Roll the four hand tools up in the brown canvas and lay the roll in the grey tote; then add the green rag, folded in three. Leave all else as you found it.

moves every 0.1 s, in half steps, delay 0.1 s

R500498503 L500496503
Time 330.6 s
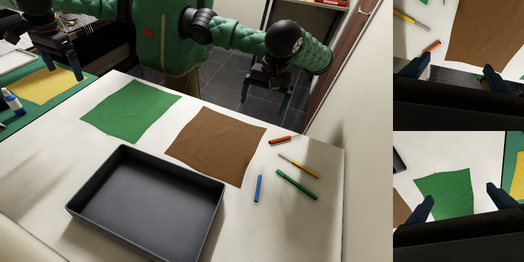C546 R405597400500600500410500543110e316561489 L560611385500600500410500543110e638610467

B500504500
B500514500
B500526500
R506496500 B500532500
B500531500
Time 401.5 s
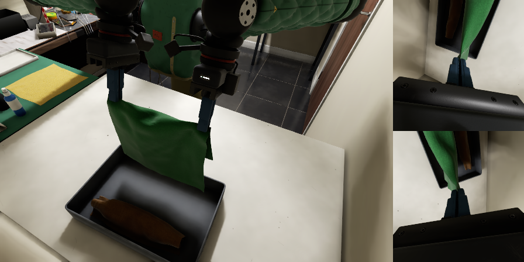C546 R460580350487594469463466413002e379549456 L511580328486594469537534587002e612542430

hold
hold
R503522508 L503522508
R504550514497500500500 L504550514497500500500
R500570506496500502500e492536488 L500570506496500502500e512538487
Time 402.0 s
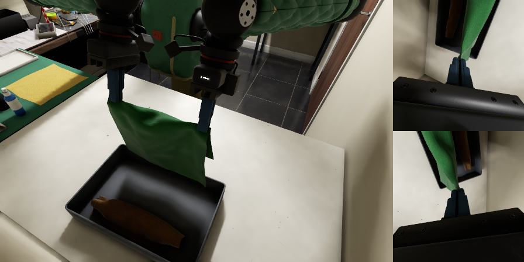C546 R461582350487594469463466413002e379550456 L511582329487594469537534587002e612543430

R492574490494500503500e498538485 L492572490493500502500e500536479
R483568468493500502500e507544480 L484568467493500502500
R473562449492500503500e516548477 L476560449492500503500
R472556442492500503500e521544476 L472554442493500505500
R473556443492500503500 L473556443493500505500
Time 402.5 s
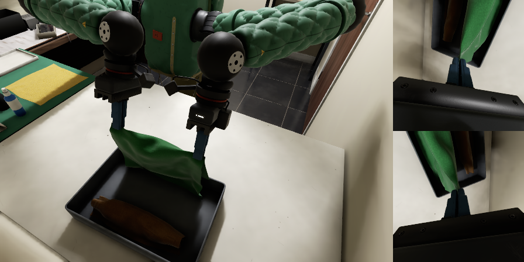C546 R458601344485592464464461415002e376558453 L509601323485592464536539585002e612550426

R475560447492500503500 L475562447493500502500
R478562450493500502500 L479562452493500502500
R479560454493500502500 L479560454492500503500
R479558457493500502500e529544477 L479554457492500503500
R481548464494500503500e527540482 L482548463
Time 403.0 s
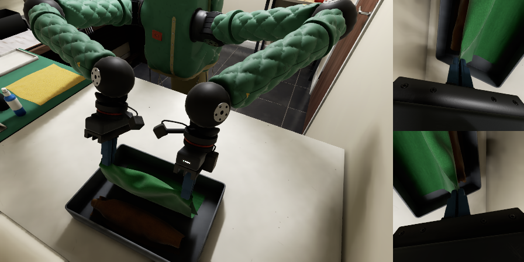C546 R452618329483590459465456418002e379569449 L502618308483590459535545582002e603552418

R486534477 L487534475
R502522507504500498500 L499522507504500498500
R515512537510500495500 L515510537510500495500
R523510555517500491500 L523508555517500493500
R524516560524500489500e508526491 L523514558522500490500
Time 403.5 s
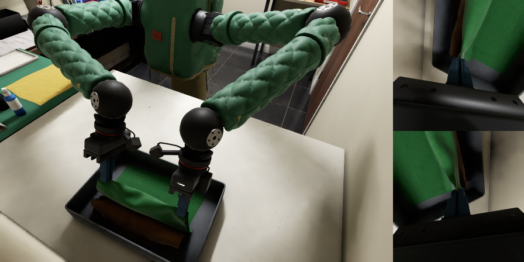C546 R451628326483590460464457417002e380574448 L501628305483590460535543583002e600554415

R521528554529500489500 L520526556528500487500
R520534550529500489500 L520536550529500489500
R517542547528500487500 L519542547529500489500
R516542544526500489500 L518542546528500487500
R516542542526500489500 L515540543526500489500
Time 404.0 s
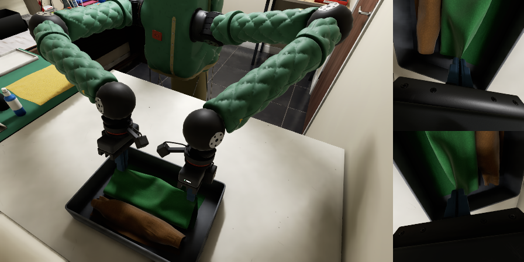C546 R456636340493598483461481410002e378580447 L507636319492598482538519590002e601555415

R515540537524500489500e521544486 L513538536524500489500
R510536528515500492500 L511536526515500492500
R507526519508500497500 L507526519508500497500
R503512511 L504512514
hold
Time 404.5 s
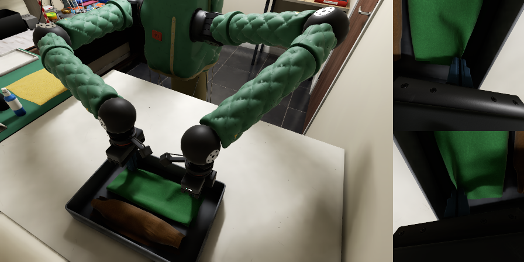C546 R460646348500600500461500408002e378589446 L510646326500600500539501592002e599557413

hold
R497498503
hold
hold
R500496503500500500516 L500494503500500500516
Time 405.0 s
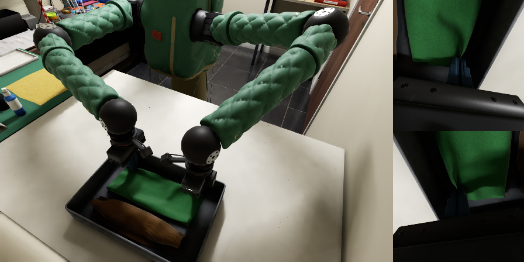C546 R460647348500600500461500408002e378589446 L510647327500600500539500592002e599557413

R500494503 L500492503
R500492506 L500490506e492512490
R502488510 L502488510
R504482514 L505484512
R504472514 L505472512
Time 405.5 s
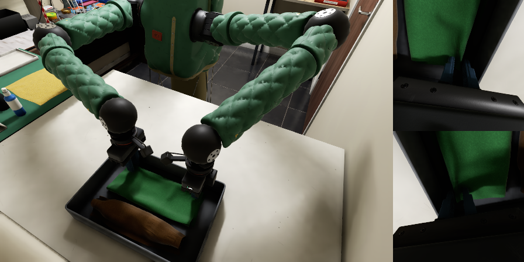C546 R460646349500600500460500408018e378588446 L511646328500600500539500592018e600558413

R502448510 L502448510
R502424507 L500422508
R505402515e518456500 L504402517
R510398531500500500522 L510396531500500500522
R520404550 L521406551
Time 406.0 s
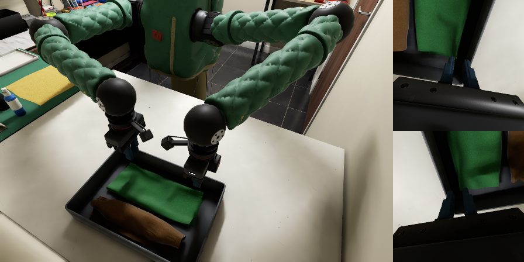C546 R461631352500600500461500408018e377581447 L512631330500600500539500592018e603553417

R529424569 L529422569
R531444573e493476507 L531442573501500499500
R528454571e493478507 L528456571e540510528
R523466561e496486504 L523466561e534516522
R518476549e501496501 L518476549e525516514
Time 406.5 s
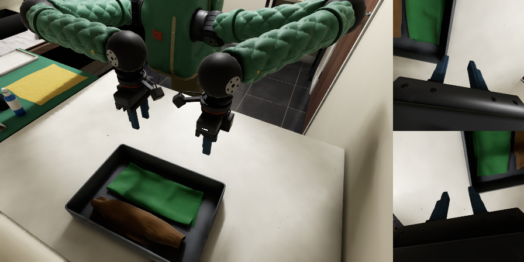C546 R468612367500600500461499408040e373570451 L518612346500600500539500592040e615551428

R510484528e508498497 L510484528
R503492511e510506495
hold
L499496501
hold
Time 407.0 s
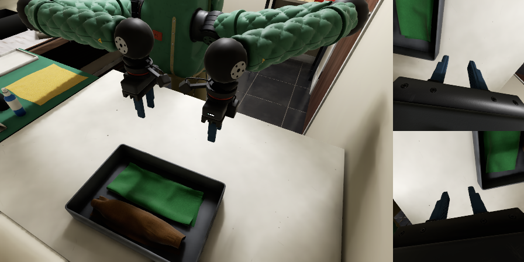C546 R471610374500600500461500408040e372568452 L521610352500600500539500592040e620553432

hold
hold
R500496503 L502494504
R500496503
hold
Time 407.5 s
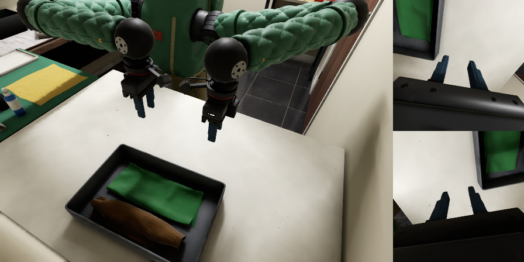C546 R471609374500600500461500408040e372568452 L521609352500600500539500592040e620553432

hold
hold
hold
hold
hold
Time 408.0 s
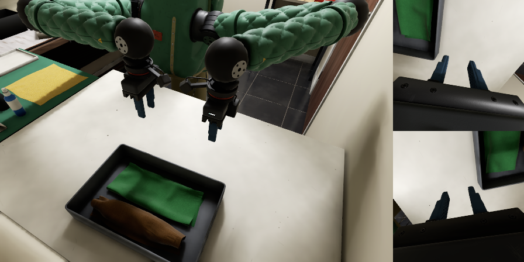C546 R471609374500600500461500408040e372568452 L521609352500600500539500592040e620553432

hold
hold
hold
hold
hold
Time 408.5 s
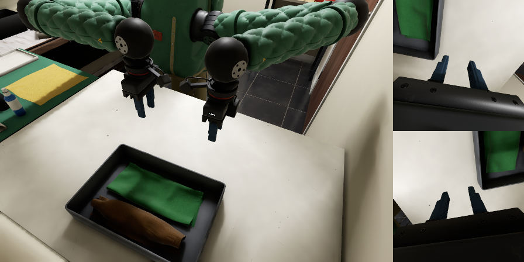C546 R471609374500600500461500408040e372568452 L521609352500600500539500592040e620553432

done
